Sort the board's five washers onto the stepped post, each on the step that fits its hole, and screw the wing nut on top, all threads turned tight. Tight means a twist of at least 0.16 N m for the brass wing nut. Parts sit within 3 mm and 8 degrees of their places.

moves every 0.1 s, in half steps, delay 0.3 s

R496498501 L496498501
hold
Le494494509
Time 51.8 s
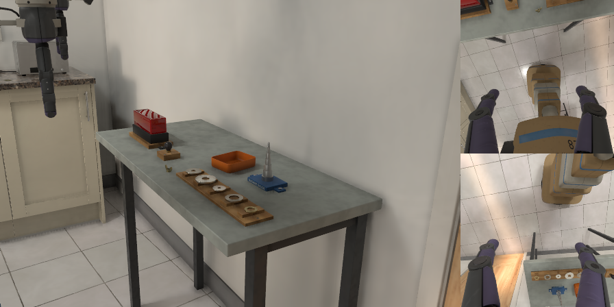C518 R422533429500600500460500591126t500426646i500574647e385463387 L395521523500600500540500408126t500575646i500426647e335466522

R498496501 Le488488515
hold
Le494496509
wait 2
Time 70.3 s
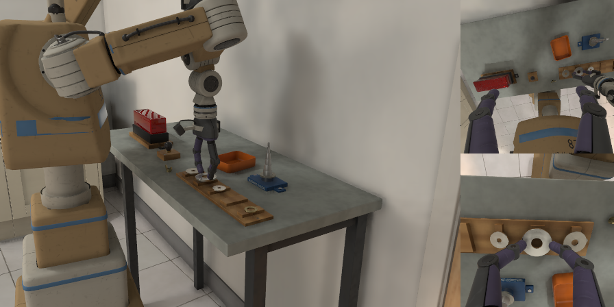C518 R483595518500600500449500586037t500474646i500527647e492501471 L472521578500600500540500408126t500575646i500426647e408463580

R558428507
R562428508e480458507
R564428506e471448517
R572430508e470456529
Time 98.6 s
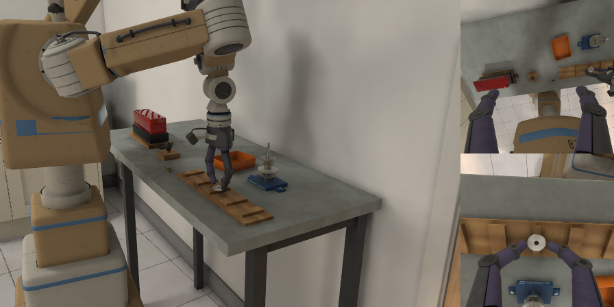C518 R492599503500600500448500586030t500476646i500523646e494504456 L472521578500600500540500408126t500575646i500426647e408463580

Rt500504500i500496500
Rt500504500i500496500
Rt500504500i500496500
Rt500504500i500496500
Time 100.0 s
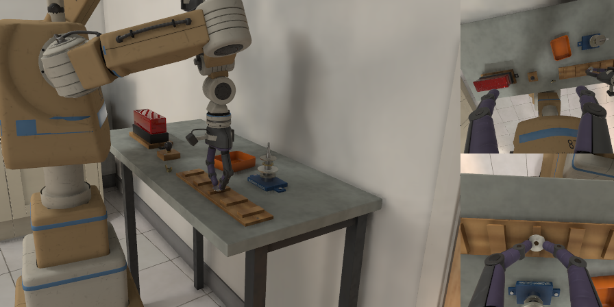C518 R492599503500600500448500586017t500483646i500517647e494504456 L472521578500600500540500408126t500575646i500426647e408463580

R519440513e488466505
R533436523e486462515
R544432530e485462525
R549428533500500500500e483462535
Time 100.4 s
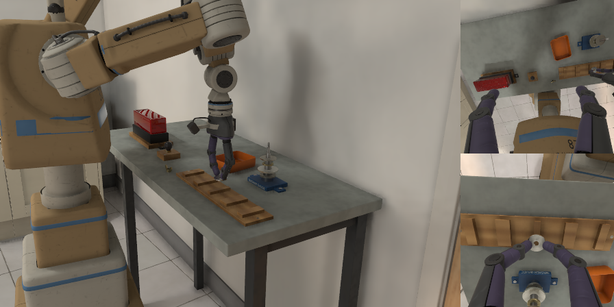C518 R495589504500600500448500586017t500483646i500517647e492498455 L472521578500600500540500408126t500575646i500426647e408463580

R551430534e476456545
R558440538e476466560
R564452541e481486574
R562474541e486506577
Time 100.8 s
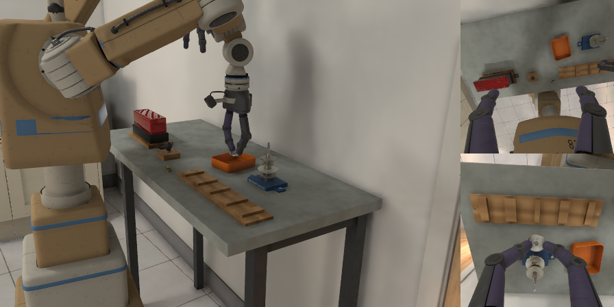C518 R506574511500600500449500586017t500483646i500517647e487488462 L472521578499600500540500408126t500575646i500426647e408463580

R557490535
R544502528
R530510520
R514520510
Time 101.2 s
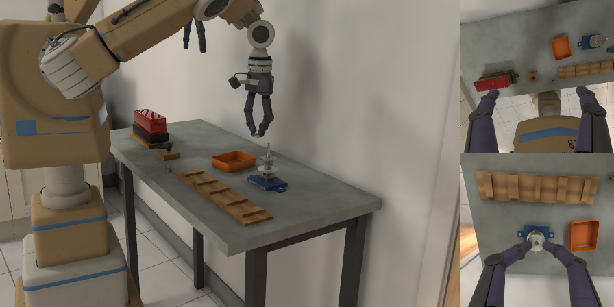C518 R520568520499600500448499586017t500483646i500517647e484488478 L472521578500600500540500408126t500575646i500426647e408463580

R501524502
R498514500
hold
R496498499
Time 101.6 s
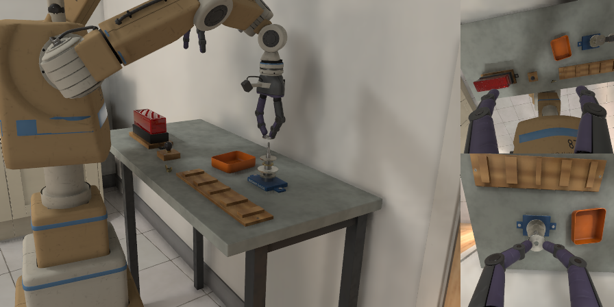C518 R524572523500600500448500586017t500483646i500517647e484492484 L472521578500600500540500408126t500575646i500426647e408463580

hold
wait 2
R494498499
R495498497
hold
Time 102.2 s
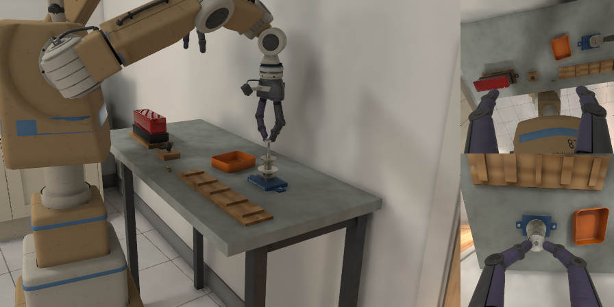C518 R525573523500600500448500586017t500483646i500517647e485493483 L472521578500600500540500408126t500575646i500426647e408463580

hold
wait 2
R496500501
R494504500
R494506499
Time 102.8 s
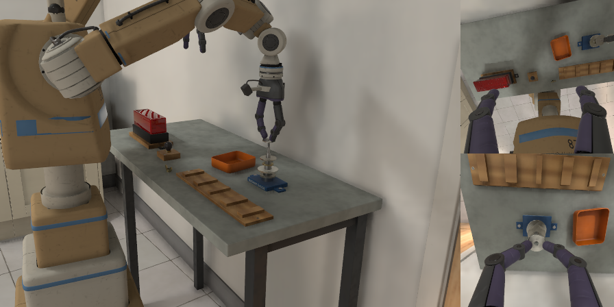C518 R524573522500600500448500586017t500483646i500517647e485492483 L472521578500600500540500408126t500575646i500426647e408463580

R496506499
R498506500
R498506500
R496508499
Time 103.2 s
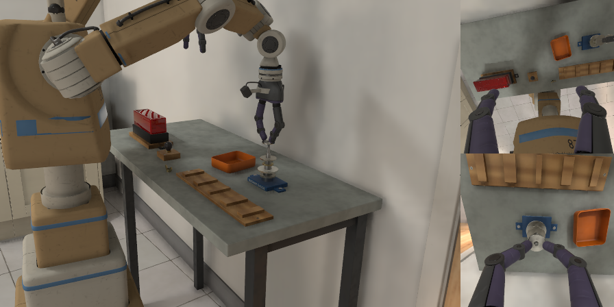C518 R524575522500600500448500586017t500483646i500517647e485493483 L472521578500600500540500408126t500575646i500426647e408463580

R496506499
R496504499
R496502499
R496502499
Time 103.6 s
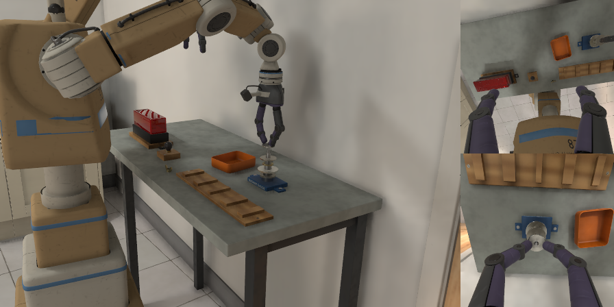C518 R524577522500600500448500586017t500483646i500517647e486494482 L472521578500600500540500408126t500575646i500426647e408463580

R496502499
R496502501
R496502501
R496506499
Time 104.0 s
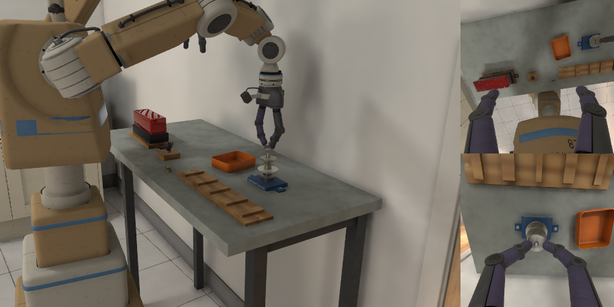C518 R524578522500600500448500586017t500483646i500517647e486495482 L472521578500600500540500408126t500575646i500426647e408463580

R496508499
R496508499
R496506499
hold
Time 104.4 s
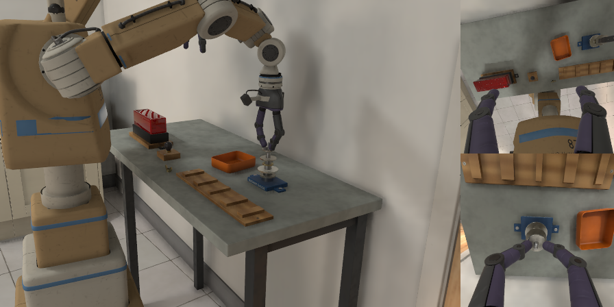C518 R524580522500600500448500586017t500483646i500517647e487496482 L472521578500600500540500408126t500575646i500426647e408463580

hold
hold
Rt500505498i500492497
Rt500498499i500499498
Rt500491500i500508500
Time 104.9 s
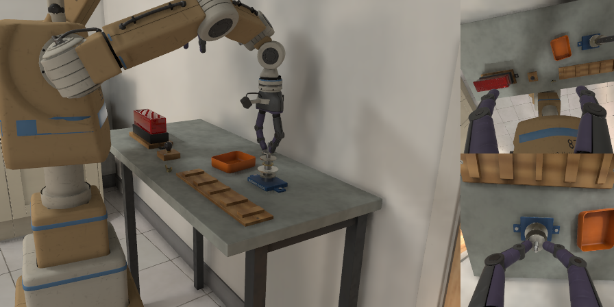C518 R524581522500600500448500586017t500483646i500517647e487497482 L472521578500600500540500408126t500575646i500426647e408463580

Rt500489500i500511500
Ri500511501
hold
hold
Ri500501500
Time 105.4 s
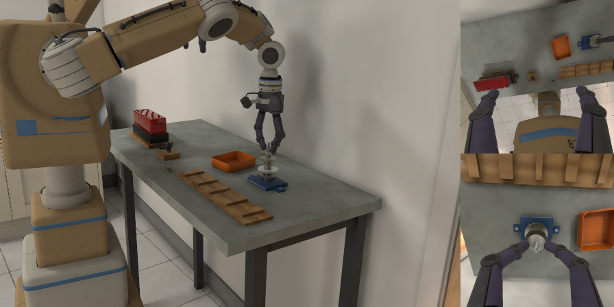C518 R524581522500600500448500586032t500474646i500523646e487497482 L472521578500600500540500408126t500575646i500426647e408463580

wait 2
R494490499
R491478496
R480472489
R464474480
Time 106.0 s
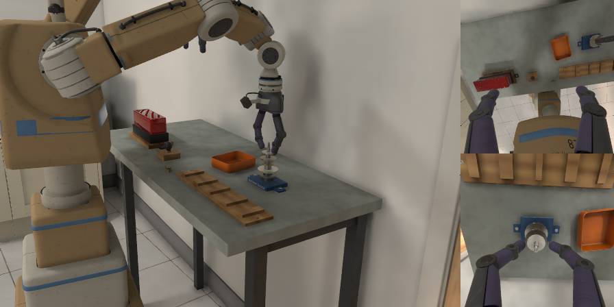C518 R524581522500600500448500586039t500472646i500527647e487497482 L472521578500600500540500408126t500575646i500426647e408463580

R450480479
R437484486
R429492504500496502500
R424502524500494502500
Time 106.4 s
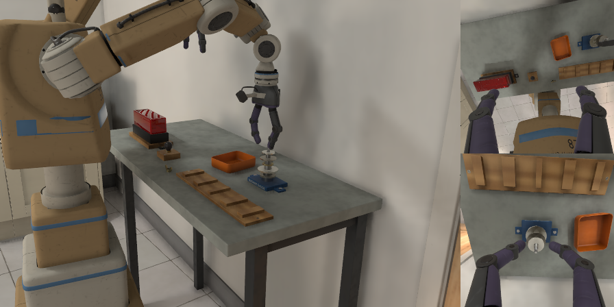C518 R519576519501600500449500586039t500472646i500527647e487491474 L472521578500600500540500408126t500575646i500426647e408463580

R414508536500492502500
R409510541500492502500
R409508541500492500500
R407510542500492500500
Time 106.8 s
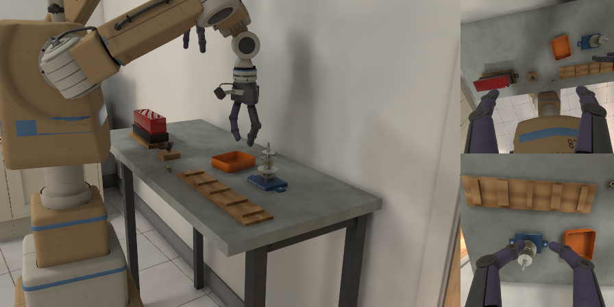C518 R503575522501600500446500584039t500472646i500527647e487490472 L472521578499600500540500408126t500575646i500426647e408463580

R407510542500492502500
R406510544500490502500e480502553
R407510542501490502500
R409510541501492502500
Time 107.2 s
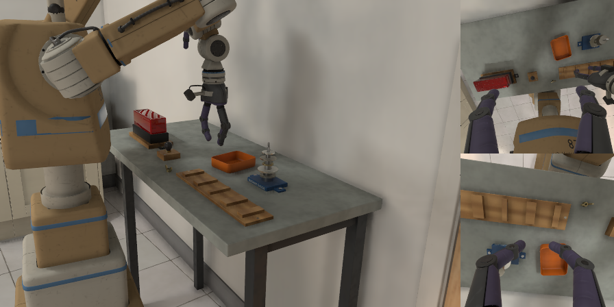C518 R484578531501600500441501581039t500472646i500527647e485491481 L472521578499600500540500408126t500575646i500426647e408463580

R418512537500492502500
R430520532500492500500
R451532523
R475548510
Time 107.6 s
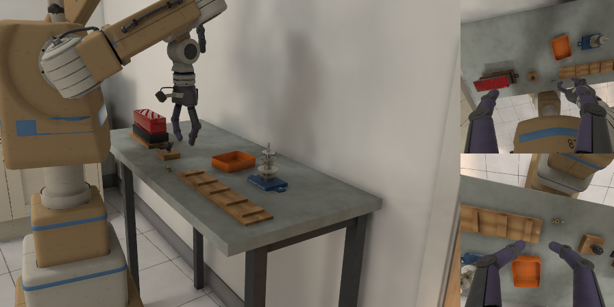C518 R464581540500600500435500576039t500472646i500527647e479492494 L472521578500600500540500408126t500575646i500426647e408463580

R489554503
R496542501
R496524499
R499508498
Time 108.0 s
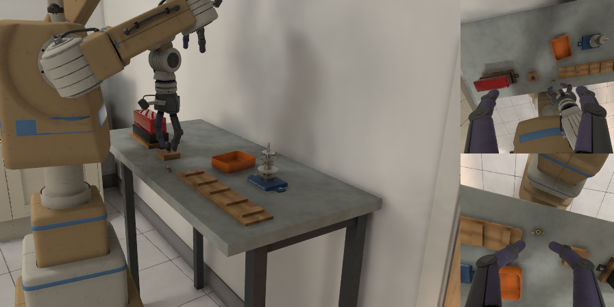C518 R455590544500600500433501575039t500472646i500527647e477499501 L472521578500600500540500408126t500575646i500426647e408463580

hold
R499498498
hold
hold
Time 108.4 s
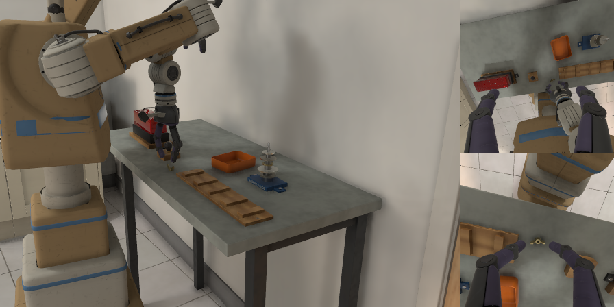C518 R455595545500600500433500575039t500472646i500527647e477502502 L472521578500600500540500408126t500575646i500426647e408463580

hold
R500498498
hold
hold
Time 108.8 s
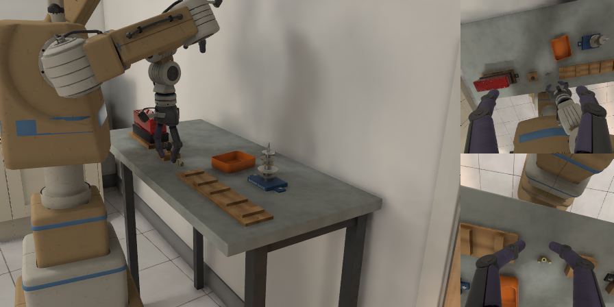C518 R455595544500600500433500575039t500472646i500527647e477502502 L472521578500600500540500408126t500575646i500426647e408463580

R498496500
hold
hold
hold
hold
